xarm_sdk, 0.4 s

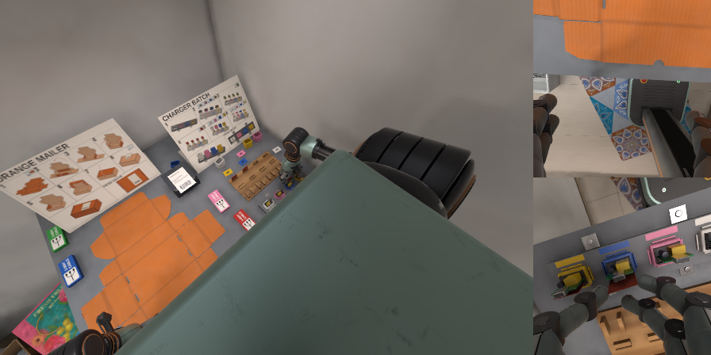R 340 -416 87, 0 0 -100, 24 97 0, 20, tips 0 -22 146, 12 23 147, -12 6 146. L 250 269 141, 0 0 -100, 0 -100 0, 126, tips 0 75 145, 12 -74 147, -12 -74 147. Base. Camera 99 -47 816, 36 -35 -86, -69 -72 0
right.set_servo_cartesian([339.5, -415.6, 87.0, 179.9, 0.1, 166.0])
right.set_gripper_position(134)
right.move_thumb(0.0, -22.3, 145.6)
right.move_index(11.5, 23.3, 146.9)
right.move_middle(-11.5, 6.0, 146.5)
left.set_servo_cartesian([250.3, 269.3, 140.9, -180.0, 0.1, 0.0])
left.set_gripper_position(850)
left.move_thumb(0.0, 75.1, 145.4)
left.move_index(11.5, -74.1, 146.5)
left.move_middle(-11.5, -74.1, 146.5)
base.move(0.0, 0.0, 0.0)

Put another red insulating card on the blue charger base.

right.set_servo_cartesian([339.7, -417.5, 79.1, 178.7, -1.0, 165.5])
right.set_gripper_position(122)
right.move_thumb(0.0, -21.5, 145.3)
right.move_index(11.5, 21.8, 146.2)
right.move_middle(-11.5, 6.3, 146.5)
left.set_servo_cartesian([250.0, 269.1, 141.0, -180.0, 0.0, 0.0])
